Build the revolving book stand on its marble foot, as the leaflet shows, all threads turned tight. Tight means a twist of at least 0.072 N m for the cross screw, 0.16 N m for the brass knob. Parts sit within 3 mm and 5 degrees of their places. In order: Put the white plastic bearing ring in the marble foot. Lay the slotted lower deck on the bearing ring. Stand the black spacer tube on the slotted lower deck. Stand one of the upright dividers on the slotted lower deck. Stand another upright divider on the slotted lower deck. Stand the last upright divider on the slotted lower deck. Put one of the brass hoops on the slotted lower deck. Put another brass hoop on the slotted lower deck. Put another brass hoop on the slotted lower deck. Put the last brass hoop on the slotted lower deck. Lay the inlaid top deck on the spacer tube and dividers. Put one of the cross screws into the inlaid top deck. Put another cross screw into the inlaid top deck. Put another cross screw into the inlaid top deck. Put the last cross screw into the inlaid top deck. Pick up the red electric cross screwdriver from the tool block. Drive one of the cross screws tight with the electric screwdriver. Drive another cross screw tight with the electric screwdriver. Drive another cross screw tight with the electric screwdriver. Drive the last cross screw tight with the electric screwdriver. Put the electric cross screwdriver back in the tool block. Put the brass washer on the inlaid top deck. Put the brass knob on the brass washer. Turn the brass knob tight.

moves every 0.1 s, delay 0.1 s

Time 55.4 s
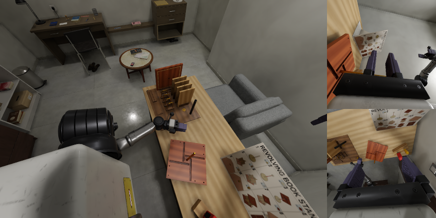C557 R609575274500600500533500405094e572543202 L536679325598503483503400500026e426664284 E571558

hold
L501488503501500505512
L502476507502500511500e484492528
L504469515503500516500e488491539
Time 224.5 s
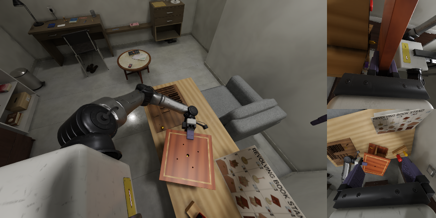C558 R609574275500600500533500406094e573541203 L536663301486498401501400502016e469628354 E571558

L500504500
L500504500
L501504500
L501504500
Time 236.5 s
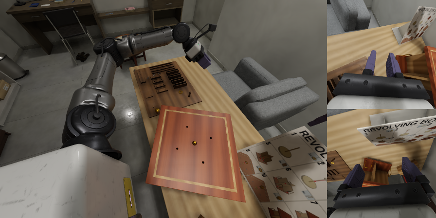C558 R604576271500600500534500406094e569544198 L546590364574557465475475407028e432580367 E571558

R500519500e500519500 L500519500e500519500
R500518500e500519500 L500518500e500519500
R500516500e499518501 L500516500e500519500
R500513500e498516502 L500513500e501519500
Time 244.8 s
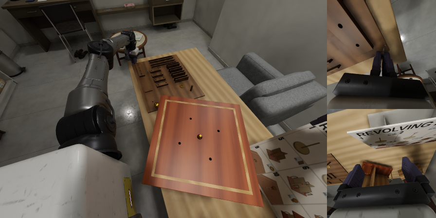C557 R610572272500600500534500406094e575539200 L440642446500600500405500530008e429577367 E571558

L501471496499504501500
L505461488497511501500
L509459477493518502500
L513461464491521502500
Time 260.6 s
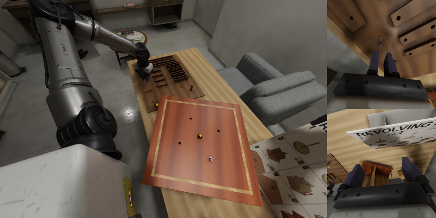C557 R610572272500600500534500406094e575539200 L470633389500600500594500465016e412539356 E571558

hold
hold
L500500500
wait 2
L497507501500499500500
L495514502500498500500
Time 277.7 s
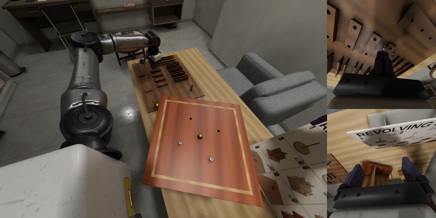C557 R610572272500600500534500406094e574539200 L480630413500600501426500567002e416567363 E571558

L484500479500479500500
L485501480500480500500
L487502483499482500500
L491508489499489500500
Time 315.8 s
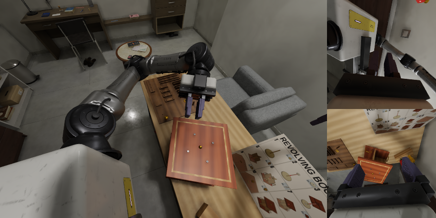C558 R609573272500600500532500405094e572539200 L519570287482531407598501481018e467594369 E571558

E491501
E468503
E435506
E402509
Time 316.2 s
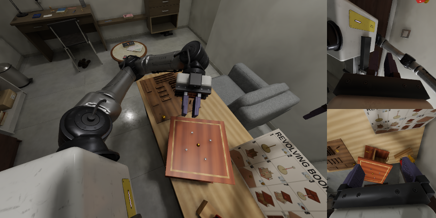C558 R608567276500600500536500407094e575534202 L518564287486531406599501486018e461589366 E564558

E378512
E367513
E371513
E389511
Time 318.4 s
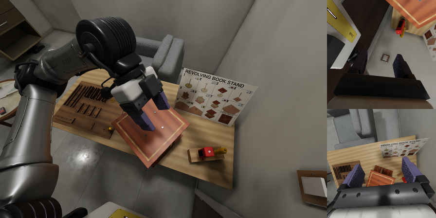C563 R532523354516585551595500470094e561513263 L502570276540581456542526587066e415566314 E517563

R498470500510500497500 L547540489509489516500e561484508
R498480500506500498500 L546541489508489514500
R498490500503500499500 L544542490508490513500
R499497500 L544543490508491512500
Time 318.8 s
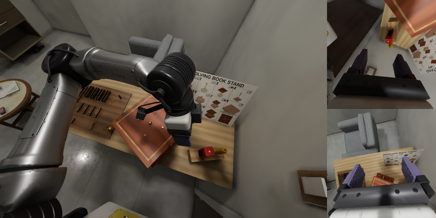C563 R530511354519577561595500470094e558509261 L522586271525593473521522595066e441560316 E517563

L544544491508491510500
L543545491508491509500
L540546492507492509500
L537547493507493508500
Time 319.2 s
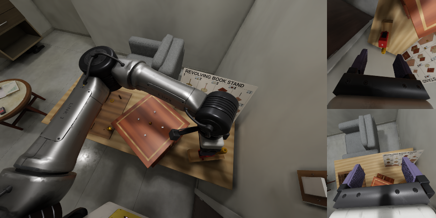C564 R527513353520577561595500469094e554512260 L537608266512598487506512599066e463566310 E517563

L529544494507493507500
L520539496506493506500
L511531498505495504500
L505522499504497503500
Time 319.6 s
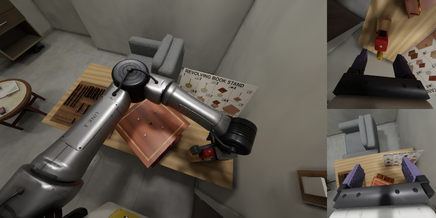C564 R527513353520577561595500469094e554512260 L548626264502600497494503600066e477571304 E517563

L502511500
hold
hold
hold
L500500499
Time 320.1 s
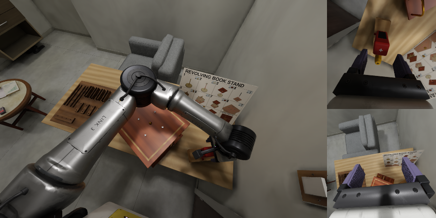C563 R530511354519577561595500470094e558509261 L553627265500600500492500600066e482569304 E517563

hold
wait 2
L499510499500499500500
L497520499
L497524498500499500500
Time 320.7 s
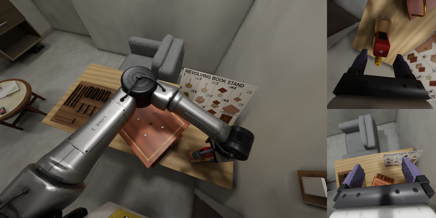C563 R530511354519577561595500470094e558509261 L553632265500600500491500600066e482572304 E517563

L498524499500499500500
L499525499
L499523500
L499519500
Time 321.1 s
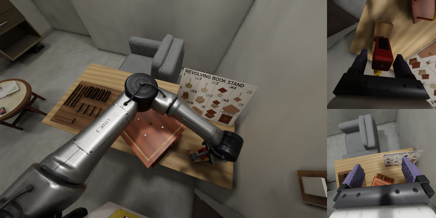C564 R527513353520577561595500469094e555512260 L548645263500600500491500600066e479581302 E517563

L500515500
L500509500
hold
hold
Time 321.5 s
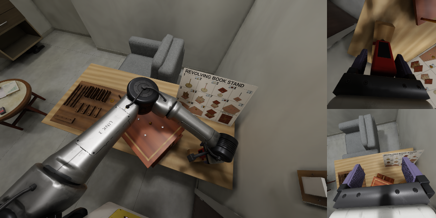C564 R527513353520577561595500469094e554512260 L548649263500600500491500600066e479583302 E517563

L500499500500500500460
L500499500500500500460
L500500500500500500460
L500500500500500500460
L500500500500500500460
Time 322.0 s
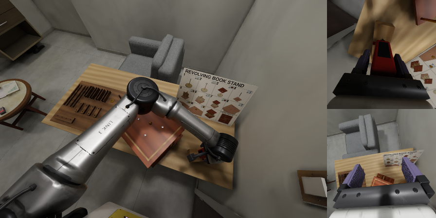C564 R527513353520577561595500469094e555512260 L548649263500600500491500600046e479583302 E517563

L500500500500500500460
L500500500500500500490
L501500499500500500490
L500500500499500500490
L500500500
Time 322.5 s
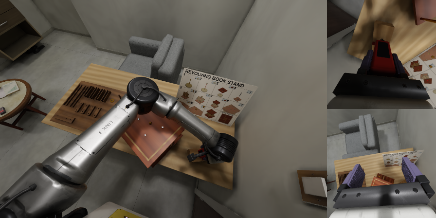C563 R527513353520577561595500469094e555512260 L548649263500600501491499600042e479583302 E517563

hold
hold
hold
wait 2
L500486499
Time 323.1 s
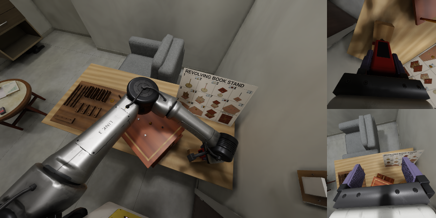C563 R530511354519577561595500470094e558509261 L552646265500600500490500600042e482580303 E517563

L500471499
L501459500
L501454501
L499450501
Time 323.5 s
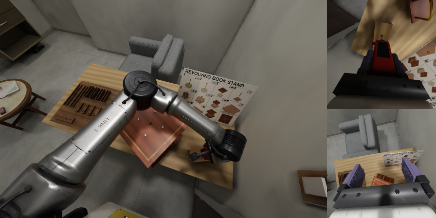C564 R527513353520577561595500469094e555512260 L548633263500600499491501600042e478574304 E517563

L495448500
L485446501
L475444502
L466446504500499500500
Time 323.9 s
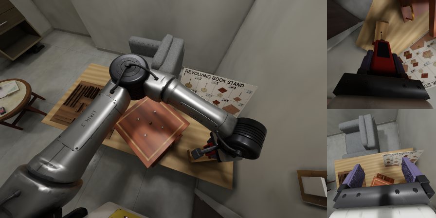C564 R527513353520577561595500469094e555512260 L542610264500600500491500600042e472561306 E517563

L461449504
L457451505500499501500
L456453506500498501500
L454456508e455473505
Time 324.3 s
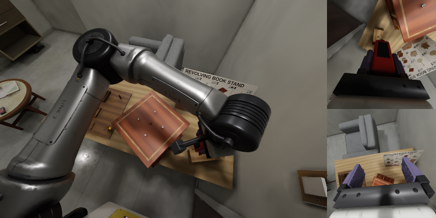C564 R527513353520577561595500469094e555512260 L524589266500600500489500599042e456549310 E517563

L451459511500498500500
L447465515500497501500
R500502500500500500460 L445472517500496501500
R500513501497500502460 L443481518500496500500
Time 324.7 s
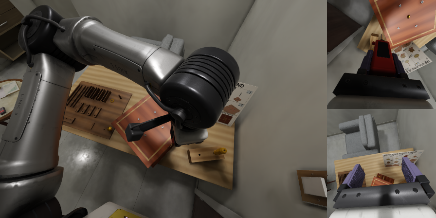C563 R530511354519577561595500470094e559509261 L505571273500600500484500599042e435539312 E517563

R499528503493501505460 L443492519500496500500
R497545505489502508460 L449506516500496501500
R496556506486502510460 L460516511499497501500
R497562505484502511460 L476520506
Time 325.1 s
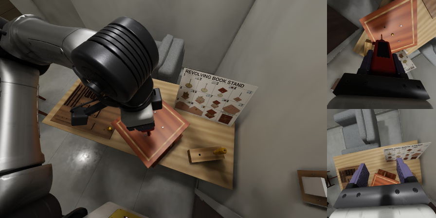C563 R529529356511587548594506468061e561517266 L484572279500600500479500598042e411544310 E517563

R496564503484503511500 L488519503500498500500
R495565501484503511500 L496511501e494505499
R494564499483503511500 Le498499499
R493564496482504512500
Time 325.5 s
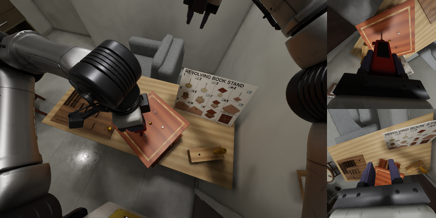C563 R527557357497597525591513461030e563532274 L481577280500600500477500597042e406547310 E517563

R491564494482504512500
R491563490482504511500e502536510
R490562487482504511500e502536508
R489561485482504511500
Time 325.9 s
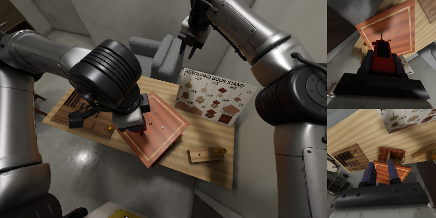C563 R523585353481598499586516451030e564548278 L481577280500600500477500597042e406547310 E517563

R488561482481504511500
R486558479481505511500
R486557476480505511500
R486556473480505511500
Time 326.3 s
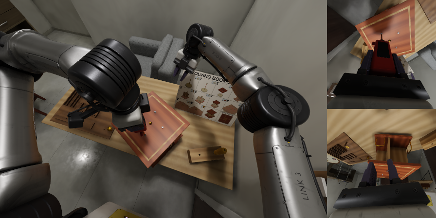C563 R517610343464589473579514441030e565567280 L481577280500600500477500597042e406547310 E517563

R484554471480505510500
R484551470480505510500
R485547471480504510500
R487540474482504508500
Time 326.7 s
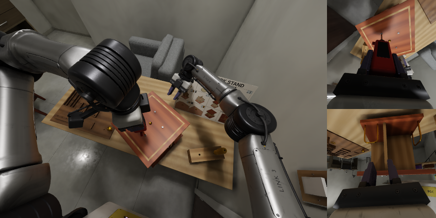C563 R511633331449571452573507432030e564586278 L481577280500600500477500597042e406547310 E517563

R489532479486503506500
R492523485490502505500
R495516490493502503500
R498508495
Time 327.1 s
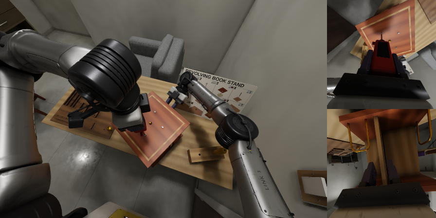C563 R507644323442558443570500429030e561596276 L481577280500600500477500597042e406547310 E517563

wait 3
R500500500
hold
hold
R491500493
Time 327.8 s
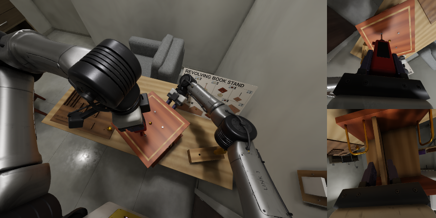C563 R507644323442558443570500429030e562596276 L481577280500600500477500597042e406547310 E517563

R482500485
R481500483
R485499487e507500498
R492499493e503498500 L500499501
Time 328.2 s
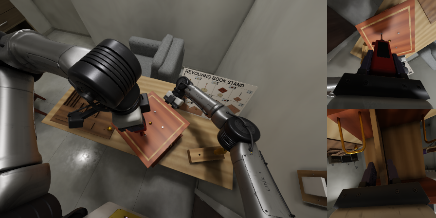C563 R500645317442558443570500429030e566598274 L481577280500600500477500597042e406547310 E517563

hold
hold
R500500500500500501497
hold
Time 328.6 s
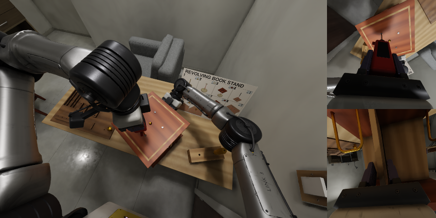C563 R499645316442558443570500429030e566598274 L481577280500600500477500597042e406547310 E517563

hold
hold
hold
R500500500500500500497
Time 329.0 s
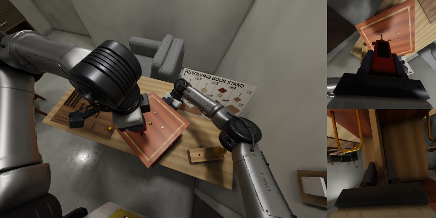C563 R499645316441558443570500429027e566598274 L481577280500600500477500597042e406547310 E517563

hold
R500500500500500500497
hold
R500500501500500500497
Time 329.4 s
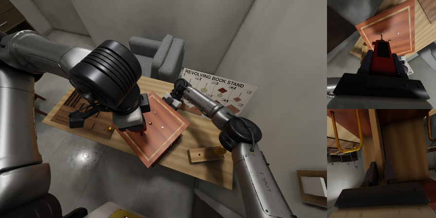C563 R499645316441557443570500429021e566598274 L481577280500600500477500597042e406547310 E517563

hold
R500500500500500500497
hold
R500500500500500500497
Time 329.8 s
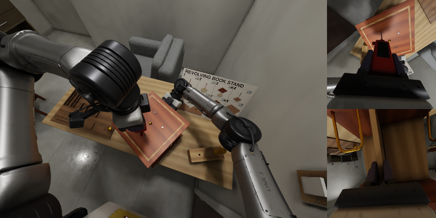C563 R499645316441557443570500429015e566598274 L481577280500600500477500597042e406547310 E517563

hold
R499500500500500500497
hold
hold
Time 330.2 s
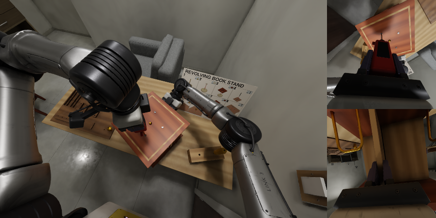C563 R499645316442558443570500429012e566598274 L481577280500600500477500597042e406547310 E517563

hold
R500500500
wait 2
L500500500
L500503500
L500504500
L499504500
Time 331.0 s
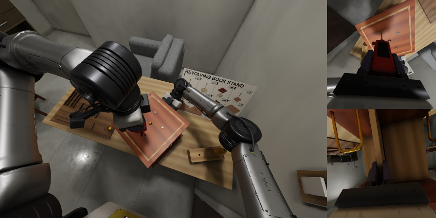C563 R499645316442558443570500429012e566598274 L481578280500600500477500597042e406548310 E517563

L499504500
L500504500
L500505500
hold
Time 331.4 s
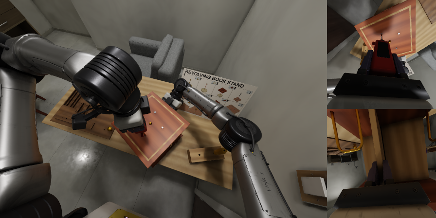C563 R499645316442558443570500429012e566598274 L481580280500600500477500597042e406549310 E517563

L500504499
hold
L500503500
hold
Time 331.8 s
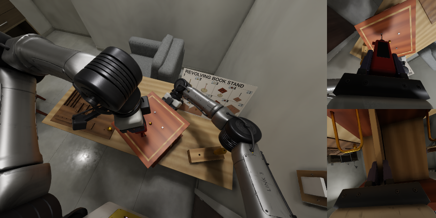C563 R499645316442558443570500429012e566598274 L481580280501600500477500597042e406549310 E517563

hold
L500504499
hold
hold
